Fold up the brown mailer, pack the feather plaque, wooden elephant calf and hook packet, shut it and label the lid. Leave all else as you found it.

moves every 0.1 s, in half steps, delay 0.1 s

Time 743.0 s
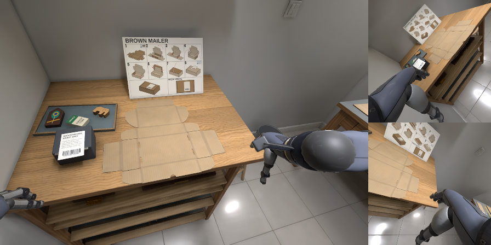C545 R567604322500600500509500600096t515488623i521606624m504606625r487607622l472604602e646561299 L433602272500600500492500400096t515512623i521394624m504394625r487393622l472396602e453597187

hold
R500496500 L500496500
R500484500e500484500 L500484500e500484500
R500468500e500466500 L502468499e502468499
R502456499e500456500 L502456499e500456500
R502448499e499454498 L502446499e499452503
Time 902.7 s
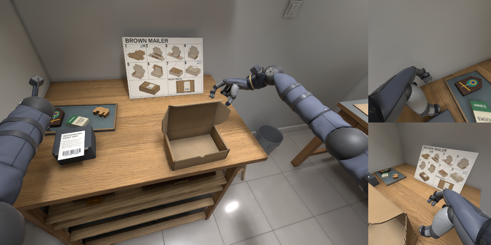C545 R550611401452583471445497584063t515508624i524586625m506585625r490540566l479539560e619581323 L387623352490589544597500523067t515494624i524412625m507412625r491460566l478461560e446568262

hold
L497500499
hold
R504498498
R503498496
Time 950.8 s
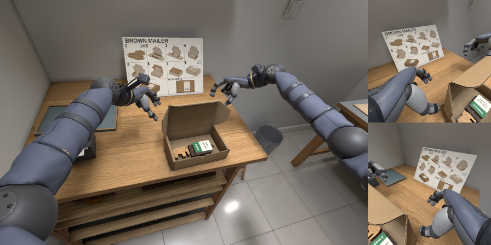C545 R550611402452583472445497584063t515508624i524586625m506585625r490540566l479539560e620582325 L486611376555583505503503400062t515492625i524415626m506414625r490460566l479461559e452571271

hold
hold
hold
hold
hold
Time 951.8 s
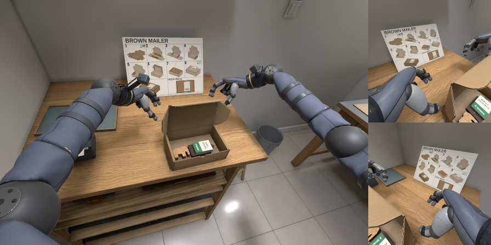C545 R550611402452583472445497584063t515508624i524586625m506585625r490540566l479539560e620581325 L487611377556583504503503400062t515492625i524415626m506415625r490460566l479461559e452571271

R474498479 L524500486498506492500i500504500m500505500
R476498487 L521500488499512485500t500496500i500505500m500505500
R480500492 L517504489498514483500t500496500i500505500m500505500
R488502493 L520502490499514485500t500496500m500503500
L524502490498514483500m500502500
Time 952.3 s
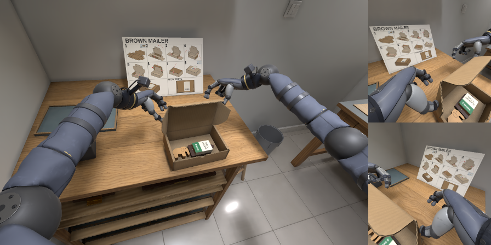C545 R543611398453583470444498583062t514508624i524586625m506585625r490540566l479539560e621583325 L494611373565576497494502400046t514485625i524423626m506424625r490460566l479461559e452575271

R499498498 L528500493498514483500t501489499i499506499m500506499r500500498l500500498
L528502497498514483500t501499500i500501500m500500499r501500500l500500501
L528502502497514484500t502500500i500499500m500498500r500500501l500500501
Rt502500501 L527504500497516484500r500500501l500500501
Rt503501501 L525502497497514486500t503501500
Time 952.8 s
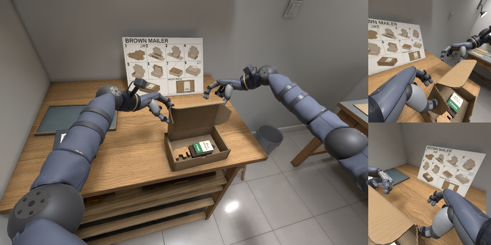C545 R543611398453583470444498583064t513507624i524586625m506585625r490540566l479539560e621583325 L501611372575565486480502402044t513483624i524424625m506424625r490460566l479461560e459581276

L516502497497508490500
R499500498t504503500
Lt504497500
Rt505503500
Lt504496500
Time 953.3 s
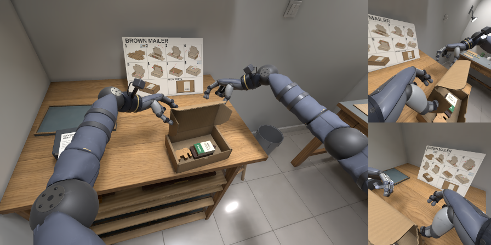C545 R544611398453583470444498583063t513508624i524586625m506585625r490540566l479539560e621583325 L503611371577561482476502403046t514485624i524424625m506424625r490460566l478461560e461582277

R497500499500502500500t505502500 L502498499
Rt506502500 Lt504495500
Rt506502500
Lt502498500i500504500m500503500
Rt506502500 L504498503501494502500t501499500i500505500m500505500
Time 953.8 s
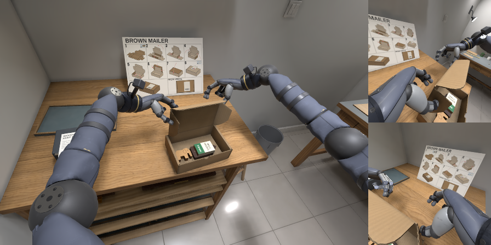C545 R544611398453583470444498583062t514508624i524586625m506585625r490540566l479539560e621583325 L503611371577561482476502403045t515485624i524425625m506424625r490460566l478461560e461582277

L504498503501486502500i500505500m500505500
Rt506501500 L505500502500482500500t501499500i500505500m500505500
L507500501500482500500i500502500m500502500
Rt507501501 L507500501500482500500t502491499i500503499m500502499r500500499l500500499e475494481
L507500501500484500500r500500498l501500498
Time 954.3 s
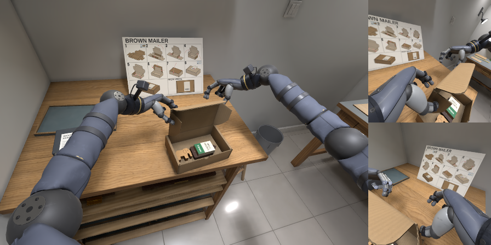C545 R544611398453583470444498583063t514508624i524586625m506585625r490540566l479539560e621583325 L504611372578562493490502401041t513487624i524431625m506430625r490460566l478461560e454582272

L505500502502488499500
L505500502t502492500m500501500r500499498l500499498
Rt507502500 L503500501500496500500t503490500i499503500m500503500r500499498l500499498
L503500501t503490499m500504499r500499498
Rt507502500 Lt503489498i499505499m500505499r500500498
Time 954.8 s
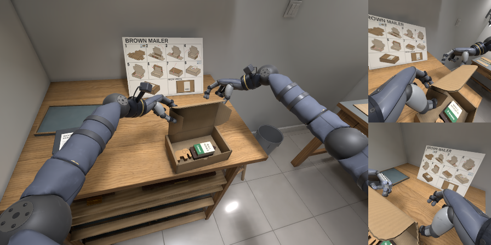C545 R544611398453583470444498583062t515508625i524586625m506585625r490540566l479539560e621583325 L504611372579561498495502400030t513479624i523434625m506433624r490459563l479460557e453582270

Lt502489498i500505499m500505499l500500499
Rt506501500 Lt502490498i500505499m500504499r500500499
Rt505501500 Lt502491498i500505499m500504499r500499498l500500499
Lt502490498i500506499m500504499l500499498
Rt503500500 Lt502490498i499506499m500504499r500499497
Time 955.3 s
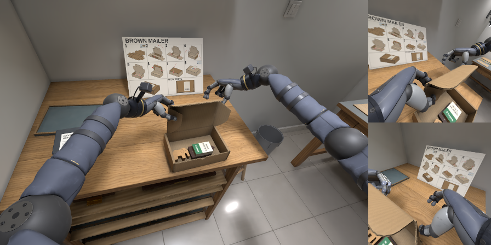C545 R543611398453583470444498583062t517509625i524586625m506585625r490540566l479539560e621583325 L504611372579561498496502400015t514470622i523440624m506440623r490459561l478460555e453582270

Lt501494500i500504500m500502501l501499498
Rt502500500 Lt501498500i500502500r500499497l500499498
Lt500500501l500499498
Rt501501500 Li500502500m500500501l500500499
Lt501500500r499500501l501501501
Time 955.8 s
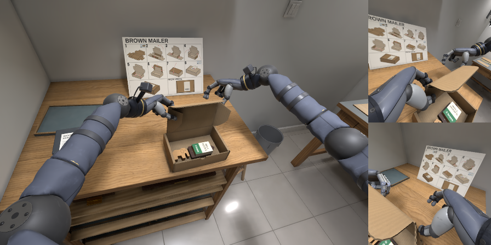C545 R543611398453583470444498583063t517508625i524586625m506585625r490540566l479539560e621583325 L504611372579561498496502400013t514470624i523442624m506442624r490457557l478458552e452582270

Rt500501500 Lt501500500i500501501m500499501r499501502
Lr500501503l500501503
Lt501499500r500501503
Rt501501500 Lt501499500i500501500r500501503l500501503
Lr500501503l501501502
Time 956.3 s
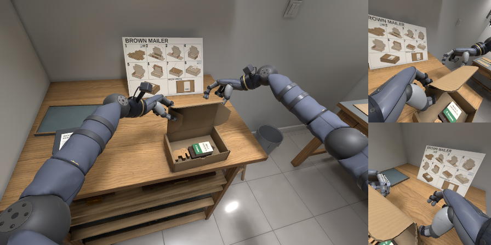C545 R543611398453583470445498583063t516508624i524586625m506585625r490540566l479539560e621583325 L504611372579561498496502400016t514472624i523441626m506442625r490459560l478460555e452582270

Lt501499500
Rt501502499 Lr500500502l501500501
Lm500499501l500500501
Rt500501500 Ll500500501
Rt499499500 Lr500500501
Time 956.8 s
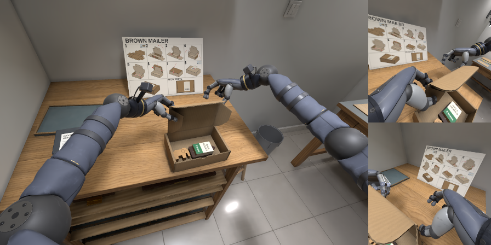C545 R543611398453583470445498583061t516510624i524586625m506585625r490540566l479539560e621583325 L505611372579561498496502400018t515474625i524440626m506441625r490459563l479461557e453582270

R507500496t499499501
R518500491 L500502500
R528500484500498500500 L500504500l500500501
R530500479t500499500 L500504500
R522500476 L500506500
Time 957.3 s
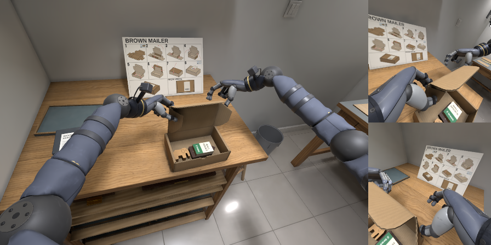C545 R547611395453583470444498583061t515509625i524586625m506585625r490540566l479539560e626584324 L504611372579561498496502400018t515474625i524440626m506441625r490460564l478461558e453582270

R502500472 Li500501499
R486500471t500498500 L500504500
R478502478t501498500
R475500486 L500502500
R473500491
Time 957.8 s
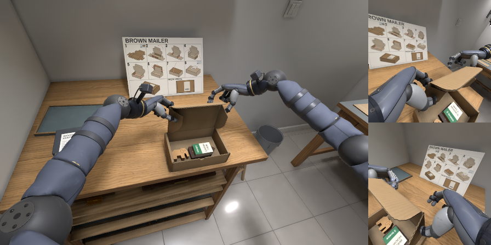C545 R546611388453583470444498583064t512507624i524586625m506585625r490540566l479539560e632587323 L504612372579561498496502400018t515474625i524441625m506441626r490460564l478461559e453582270

R478500491503500501500t504501500 L503502496503500501500
R491500487511502504500 L505500488511500504500
R501500479519502506500t505503500e545512487 L508500480521500507500
R508500471528500511500 L512500474529500508500
R510502466535500512500t504504500 L512502470536500509500e466514459
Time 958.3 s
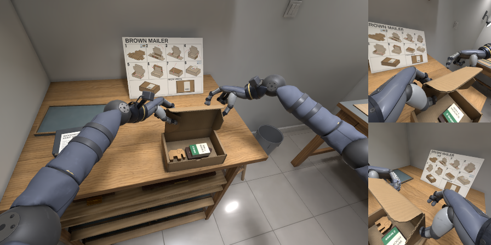C545 R544610384449584481444484582064t515506624i524586625m506585625r490540566l479539560e640590320 L505613369576565507495516401018t514474625i524440625m506441626r490460564l478461559e448584265

R511506463540500514500 L512508465542500513500e466520454
R512512461543500515500t503503501 L513512463540500514500e473532453
R512518461537500513500t502502501 L515516462535500512500e481538456
R510522462532500511500 L515518462531502509500e487542460
R508526467528500511500 L514522464529502508500
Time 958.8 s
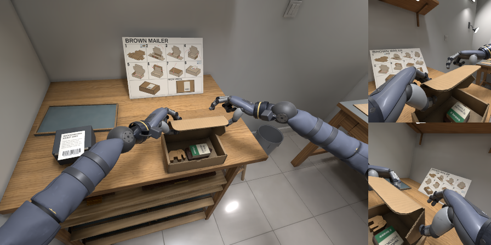C545 R547613375440579511448451570061t516509625i524586625m506585625r490540566l479539560e656598311 L508615360568567531492549413018t515474625i524440625m506441626r490460564l478461559e441592252

R508528471524500508500 L514524469524500508500
R506526477521500507500t501500500 L512524474521500505500
R506524481519500506500 L510524479518502505500
R505520487516500505500 L508522485513502505500
R503514492512500505500 L506516490509500505500
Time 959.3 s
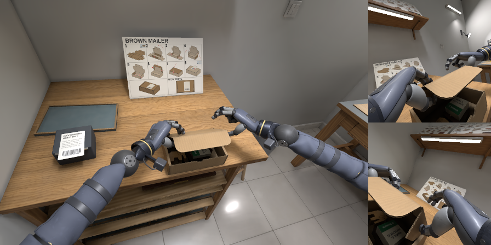C545 R549619370435572524451436560061t516510625i524586625m506585625r490540566l479539560e660606304 L510620354564564543488563423018t514474624i524440625m506441626r490460564l478461559e441603245

R501508497t500499500 L504510496
hold
Rt500499500
Rt500499500
R508500503t500492500i500506500m500507500
R527498509t501481499i500515500m500515500
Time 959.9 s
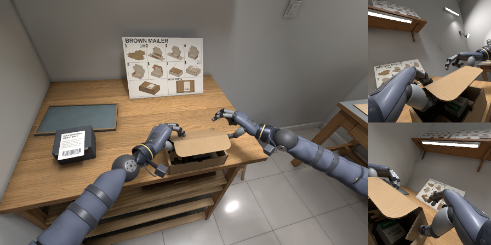C545 R550620369434570526452434558065t515507625i524587625m506587625r490540566l479539560e661608301 L511621353563563545487565425018t514474624i524440625m506440626r490460564l478461559e442606243

R538490510496504497500t500482499i500515500m500516500
R537480502489510492500t500490499 L502504499500500500500
R525470492478516486500t499499500
R517460485466524481500
R510456479460530477500e483474529
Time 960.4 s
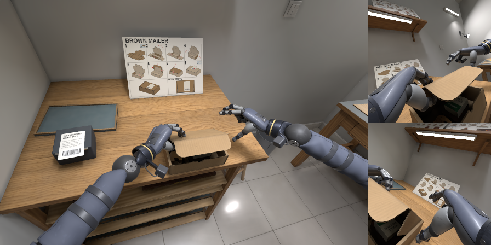C545 R558615369442578523454445570096t515491624i524602625m506602625r490540566l479539560e665605300 L511622353563563545488566426019t514474624i524439626m506440626r490460564l478461559e442606243

R497460475459532476500
R482468473458532474500
R466476472456532475500
R453484472456530475500
R438496473462526477500
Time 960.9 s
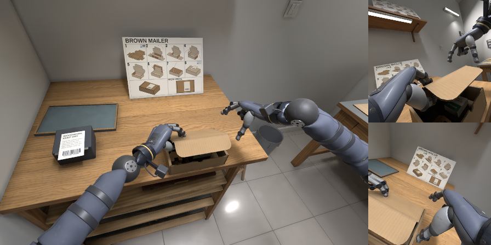C545 R554607361466594502472488595096t515491624i524602625m506603625r490540566l479539560e652598313 L511622353563563545488566426019t514474625i524439626m506440626r490460564l478461559e442606243

R420504473467524478500
R402512473470524479500
R393518473471520483500e366472522
R402520477477518485500
R424522482483514488500e411474501 L501502502
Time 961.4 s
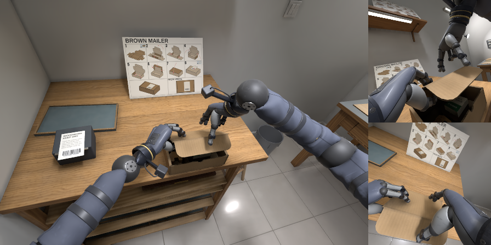C545 R530609352481596478494521598096t515491624i524602625m506603625r490540566l479539560e617590323 L511622353563563545488566426019t515474625i524439626m506440626r490460564l478461559e442606243

R454530487491508495500e455482500
R478530495497502499500
R493516499498500501500
hold
hold
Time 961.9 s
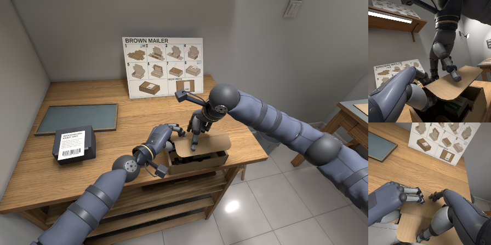C545 R521615350484595473500527596096t515491624i524602625m506603625r490540566l479539560e604587323 L511622353563563545488566426019t515474625i524439626m506440626r490460564l478461559e442606243

hold
R502506499500502500500e505494502 L502500499t500499500i500502500
R501510497498504501500e505494502 Lt500499500i500501500
L499500503494498496500t500501500i500499500m500499500
L498500505486496489500t500502500i500497500m500497500
L494502510476494483500t500504500i500496500m500496500
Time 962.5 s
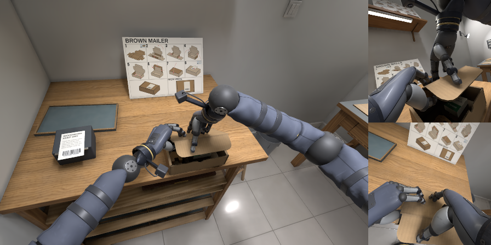C545 R521616349483595472502528596096t515491624i524602625m506603625r490540566l479539560e605587323 L511622353564563544489564424021t514475625i525438626m506440626r490460564l478461559e441605243

R500502500 L488502512467490478500t501505500i500492500m500491500
Rm500499500 L487502513465488479500t501513499i500485499m500484499r500500501
L488502512468490480500t501522498i499479499m500478499l500500501
L489504510471490481500t501530497i499475500m500475500r500500501
L489506510472490480500t502530496i499476500m500476500r500500501l501500501
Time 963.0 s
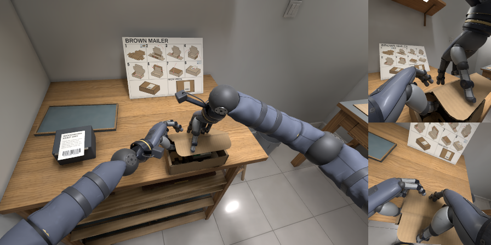C545 R521616350483595473502528596096t515491624i524602625m506603625r490540566l479539560e605587323 L508622356574560531508538408063t515495624i524418625m506418625r490460565l478461559e438588250

L491504509476492483500t503525493i500485500
L493504508480494487500t502514495
Rm500498501 L494504510481494489500t501506497
Rt500501500 L494506510481494489500t500498500
L493506508484494490500t500494502
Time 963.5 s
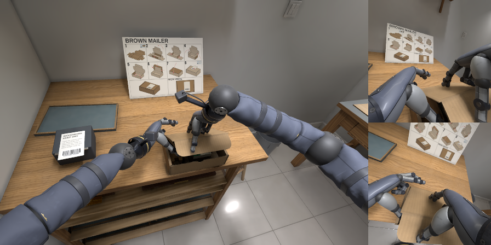C545 R521616349483595473502528596096t515491624i524602625m506603625r490540566l479539560e605587323 L507624358579555525518518403096t516525617i524398626m506398625r490460566l479461560e439583253

L495504507486496489500t501490504
L495504507487496491500t501489505
L495506507487496491500t501490505
Rt501500500 L495506507487494491500t501490504
L495508507484494490500t501492503
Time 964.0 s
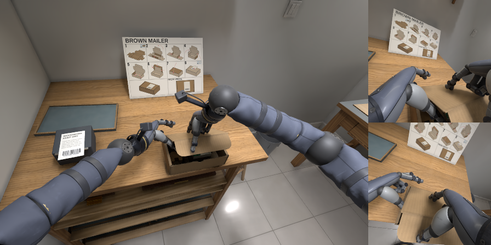C545 R521616349483595473502528596096t515491624i524602625m506603625r490540566l479539560e605587323 L505625359584550521523503403096t516516621i524398626m506398625r490460566l479461560e440582255

L495508507484496490500t501494502
Rt500501500m500497501 L495508507487496491500
Rt500502500m500497500 L496510506487494491500
L496510506484494490500
Rt500504500 L496512506480494487500
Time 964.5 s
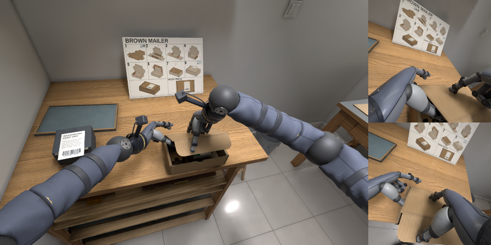C545 R521616349483595473502528596096t515492624i524602625m506603625r490540566l479539560e605587323 L504627361588544519528485405096t515510624i524398626m506398625r490460566l479461560e441580257

Rt500504501 L496514504478494486500
Rm500496501 L496516502474492484500e505506506
L498516501473490482500t502498500e505510506
L497514499480492486500
L499508498488496493500
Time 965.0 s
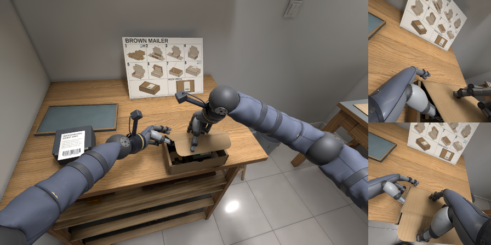C545 R521616350483595473502528596094t516493624i524602625m507603625r490540566l479539560e605587323 L503631361592534516530461413096t515510624i524398626m506398625r490460566l479461560e443582259

L500502500494498496500
Lt502499500
Rm500496501
hold
Rm500495500
Lt503498500
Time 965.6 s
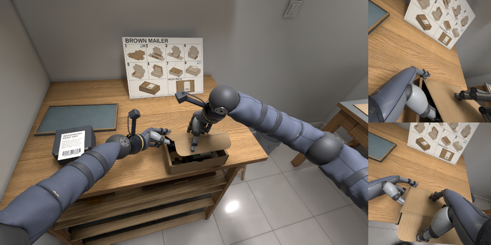C545 R521616350483595473502528596094t516493624i524602625m507603625r490540566l479539560e605587323 L503631361593533516530457415096t515509623i524398626m506398625r490460566l479461560e443581259

R500502500500500500500t499504502i500497500m500494500
R499504503504500500500t499502501i500489500m499487500 Lt503498500
R496508504511502499500t500501500i500489499 Lt503498500
R496512506514504497500t500499500i500490500m500487501
R496514506514504497500i500490500m500487501 Lt503498501
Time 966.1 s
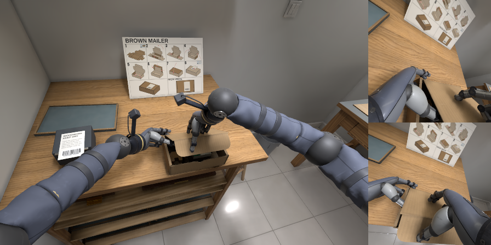C545 R520617351484597480503520598086t514491624i524590625m506594625r490540566l479539560e605587323 L503631361593533516530457415094t516507623i524398626m506398625r490460566l479461560e443581259

R496514506514502497500i500494500m500488500
R496514504513502500500i500496500m500495500
R494512505513504500500t501500500i500498500m500495500
R497512508511506499500t501508502i500496500m500497500 Lt503500500
R497510508510506497500r500500498l500500499 L500500500t503501499
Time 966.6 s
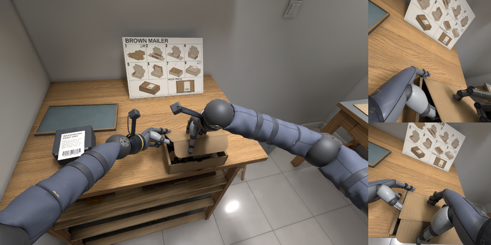C545 R520620353484599493506508599080t514488623i524582625m507585625r490540566l479539560e605588323 L503631361593533516530457415092t516505624i524398626m506398625r490460566l479461560e443581259

R496508506508506498500t502513504i500495500m500497500l500500498
R498506505506508499500t502510503m500496500r500500498
R499506507506508499500 Lt503502500
R498506510506508499500t502506502l500501499 Lt502502500m500501500
R498504510505510497500
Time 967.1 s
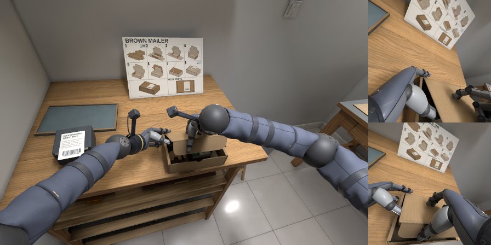C545 R519621355485599499511502599071t513494625i524577625m507582625r490540564l479539558e603588323 L503631361593533516530457415093t516506623i524398626m507397625r490460566l479461560e443582259

R500504509504510498500t503506502m499499500r500500499 Lt502501500m500502501
R497504508503508501500t504507502m499500500 Lm499504501
Rt503507502
R500504504502504499500 Lm499506501
Rm500499500
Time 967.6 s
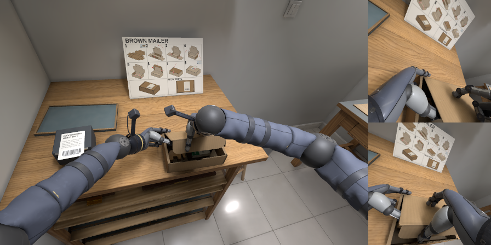C545 R519621356486599502517500599071t512493624i524577625m506582625r490540563l478540557e601588322 L503631361593533516530457415095t517506623i524398626m507395625r490460566l479461560e443582259

Lm498507501
hold
L502502499m498508500
L502502499500502500500
R502512499510502502500 L501504497503504501500m498509500
R503518492521502505500 L500506496506508504500
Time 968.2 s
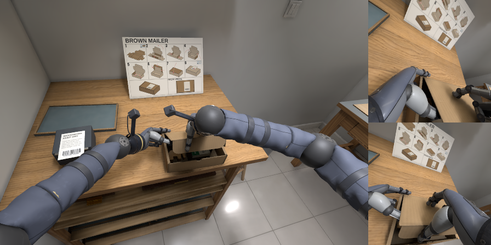C545 R519621356486599503517499599071t512493624i524577625m506581625r490540563l478540557e601589322 L503631361593533516529458414095t517507623i524398626m506396625r490460566l479461560e443583259

R504524489528502506500e517518498 L498508492514508506500m499509501
R504528489529502506500e514518497 L500510491519506506500
R504528489528502506500e514518497 L500512491521506505500m499509501
R503526492527502505500t502506502 L500512491521506505500
R502524495522502505500 L501508493515506504500m498510501
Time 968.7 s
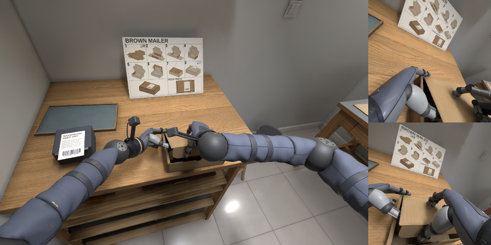C545 R519625353480595525518479596070t512494625i524577625m506581625r490540563l478540557e605592322 L502633360592535516526473407094t516507623i524398626m507396625r490460566l479461560e442589256

R503520496518502505500 L500506496508504503500
R502514499511500504500
Rt503506502 L501502497500500500500m499510501
R500512504502502499500t503507501i500498499m500498499 Lm499511501
hold
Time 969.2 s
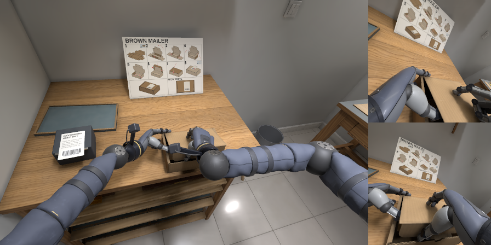C545 R520628352477590536519468593070t512495625i524577625m506581625r490540563l478540557e606595321 L502634360592536517524482405094t516507623i524398626m506397625r490460566l479461560e442594254

R502510504501500497500t502505501i500499500m500498500
R502506499494494496500t501501501i500501501m500499501
R503502492486488494500t499499500i500502501m500500501
R505500491481488494500t499498499i500504500m500501500
R504500494482488495500t500499500i500505500m500501500 L501502497t503499500
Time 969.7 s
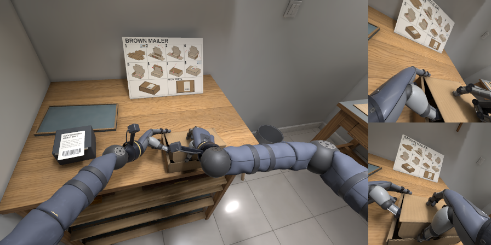C545 R520628351478593530513472595073t513492624i524576626m507584625r490540563l478540557e608594322 L502634360592536517524482405094t516507623i524398626m506399625r490460566l479461560e442594254

R502500495482488495500i500505500m499502500
R502498495482488495500t501497499i500514500m500513500r500500501l500500501 L499500498m500505501
R503498496484490495500t502498500i500518500m500515500r500500502 L480496496
R504498496485490496500t502499500m500514500l500500501 L462494494m500503501
R504498496485490496500t502502501m499507500r500500502l501500501 L450492493500500500500m500500499
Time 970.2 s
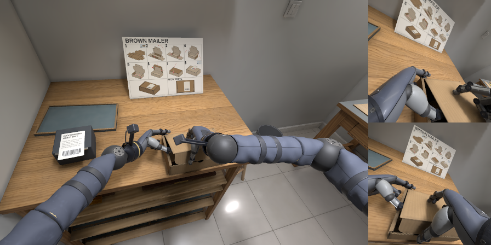C545 R521627348481598512501488599094t514489623i524595626m507600625r490540564l478540558e611592323 L499634359592536516524481405090t518507623i524398626m506405626r490460566l479461560e441594252

R503496496487490495500t501506502i500500499m499500500l501499501e506486504 L452490493t498501501m500496499
R504496498487490495500t500512503i500496501m500493501r500501500 L454488492t497501501m500493499e491504482
R505496497487490497500m500491501r500500498l500500499 L458486492t497501501
R505502493487492497500i500497501 L464484491501500502500
R503510492487492497500r500500498l500500498 L468482489t499500500
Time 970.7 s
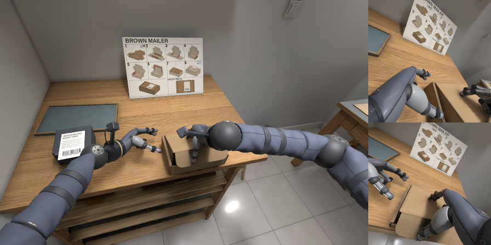C545 R522626347485599498491501600087t515497626i524596626m506603625r490540564l479539558e613589323 L486631356592537516524482405095t516508624i524398626m506399625r490460566l479461560e439594247

R503518492492494497500 L470480488
R501524493 L471482490
R502526495t500502500m500494501r500500499 L484488495
R500524496t500503500i500499500m500493501l500501499 L495496498
R500520496t500504500i500498500r500501498
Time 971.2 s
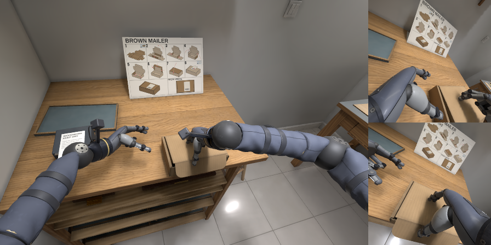C545 R523630346486599494488504599081t515501626i524594626m506601625r490540563l479539557e613592323 L480627354591537516524482405095t515508624i524398626m506399625r490460566l479461560e437593244

R500520496t500505500m500492500l500501498
Rt500492498i500506499m500498501r500499503l501499503
Rt500490498i500506499m500497501
hold
Rm500496502r500500502
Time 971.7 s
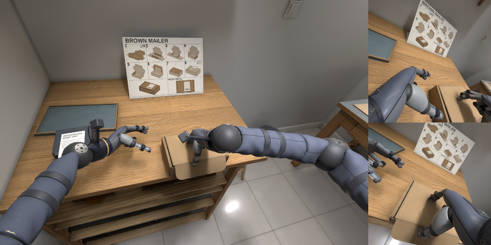C545 R523630346486599496488503599085t515499625i524597626m507601624r490540564l479539558e614592323 L480627354591537516524482405095t515508624i524398626m506399625r490460566l479461560e437593244

R499516498m499495502l500500501
hold
Rm499494502 L497502504
hold
Rm500493503
hold
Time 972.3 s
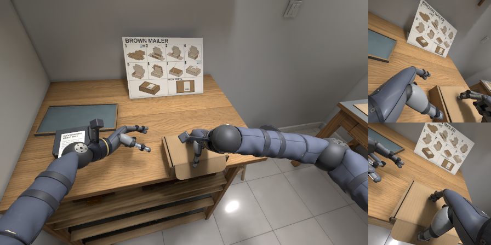C545 R523630346486599496488502599089t515495624i524598625m506601624r490540566l479539560e613592323 L480627354591537516524482405095t515508624i524398626m506399625r490460566l479461560e437593244

Rm500493503
Rm500492502
R500518496496500500500t500496500i500504500m499497502 L504506507500510504500t500502500i500499500m500498500
R501520493502502499500m499498502 L515514517502526517500
R502522495508502498500i500503500 L526520525502540526500i500499500
R501522497509502500500m499497501 L531522527501544529500
